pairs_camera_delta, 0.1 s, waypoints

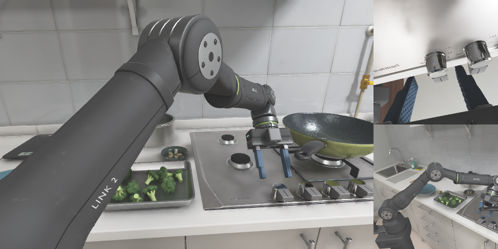R 234 130 556, 5 93 -36, 100 -4 4, 57. Camera 372, -2 -94 -34

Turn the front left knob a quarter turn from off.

position x=+2 y=+18 z=-7 rotation rx=+0.2 ry=+0.2 rz=-0.2
